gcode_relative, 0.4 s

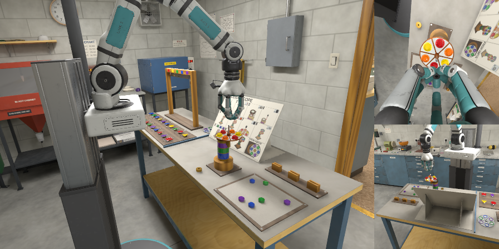R 518 -85 263, 0 0 -100, 90 -44 0, 10, tips 0 -13 146, 12 -4 147, 8 10 147, -8 11 146, -13 -5 146. Base. Camera 121 -896 535, 23 92 -32, 96 -26 -6

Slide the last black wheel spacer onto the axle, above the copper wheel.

G91 G1 X-4.8 Y8.8 Z-12.4 A0.0 B0.0 C0.0 S0.0
